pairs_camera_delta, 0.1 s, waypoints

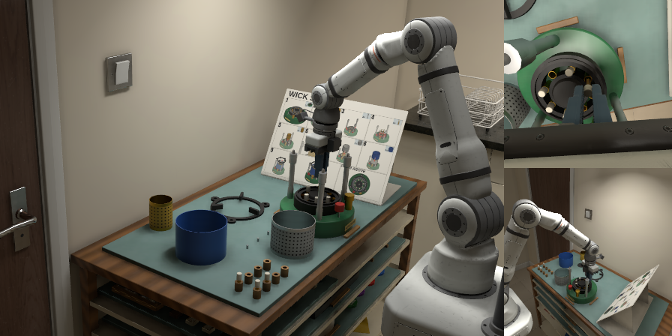R 195 15 1827, -5 93 37, 68 -24 70, 11. Base. Camera 815, 5 -93 -36

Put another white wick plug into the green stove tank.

position x=+0 y=+5 z=+2 rotation rx=-0.1 ry=+0.7 rz=+0.4 grip=-3
